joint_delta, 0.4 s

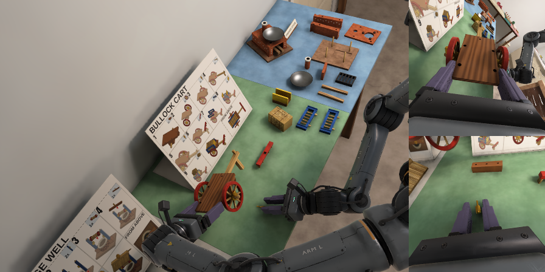R joints 27 4 -104 81 66 -51 -148, 407 107 29, 84 20 -50, 23 -97 0, 24. L joints 71 47 -102 59 -40 69 -125, 532 254 156, -10 -93 -37, -86 -11 50, 84. Torso joints 572. Base. Camera 141 681 1234, 39 -48 -79, -85 -51 -12

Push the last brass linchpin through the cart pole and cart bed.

R495495509472469515531476 L499500500498501504500490 B500500500
